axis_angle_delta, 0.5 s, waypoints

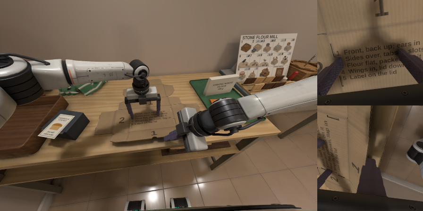R 354 -53 47, 23 44 -87, -95 -8 -29, 0. L 513 50 15, 1 0 -100, 9 -100 0, 128. Base. Head -3 46. Camera 147 -4 460, 70 -4 -72, -5 -100 0

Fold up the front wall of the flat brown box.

right position: 8.6 -1.6 2.4; rotation: 0.14 0.19 -0.97 7.4; gripper: 0.0
left position: -0.1 0.1 -1.8; rotation: 0.14 0.75 -0.65 0.6; gripper: 12.8
base: 0.0 0.0 0.0
